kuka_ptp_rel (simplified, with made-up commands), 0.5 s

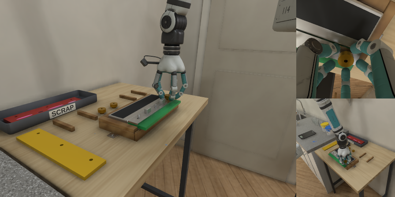R joints 34 45 120 -1 16 108, 410 -238 62, 0 0 -100, -79 -62 0, 41, tips 0 -29 146, 27 -10 146, 17 22 146, -17 23 146, -28 -8 146. Torso joints 882. Base. Camera 367 396 258, 18 -93 -32, -98 -20 3

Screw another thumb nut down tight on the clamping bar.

PTP_REL {A1 -2.58, A2 -4.78, A3 1.18, A4 1.93, A5 -1.06, A6 -28.69}
GRIP(41.8)
SET_little({little_x 1.1, little_y -0.8, little_z -0.1})
